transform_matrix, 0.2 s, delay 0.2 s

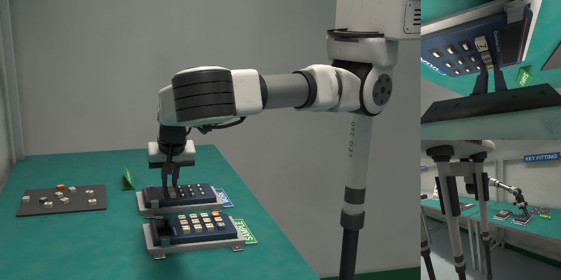R 532 -354 49, -6 -46 -89, 99 -13 0, 14. Base. Camera 844 863 508, -32 -91 -27, -94 33 0
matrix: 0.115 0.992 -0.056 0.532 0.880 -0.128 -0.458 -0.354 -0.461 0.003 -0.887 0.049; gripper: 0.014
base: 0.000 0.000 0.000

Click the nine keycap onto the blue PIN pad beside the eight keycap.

matrix: 0.114 0.992 -0.058 0.532 0.885 -0.128 -0.448 -0.355 -0.451 0.000 -0.892 0.051; gripper: 0.024
